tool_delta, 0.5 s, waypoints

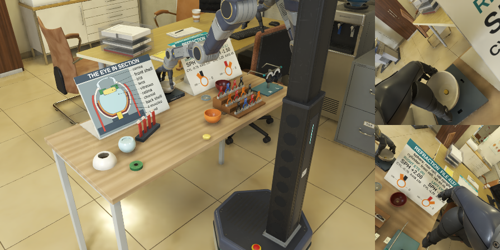R 332 542 1841, 0 100 0, -76 0 65, 96, tips 15 -12 123, 21 106 124, 4 106 125, -13 107 122, -28 104 102. L -134 815 1767, -1 100 0, 56 0 -83, 96, tips 15 11 123, 21 -103 125, 4 -103 125, -12 -98 122, -28 -98 106. Base. Camera 891, -1 52 85, 100 2 0

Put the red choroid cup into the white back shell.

R500500500500500500500 L500501501500500500499t500503499i500494497m500493498r500489498l500493496 B500500500
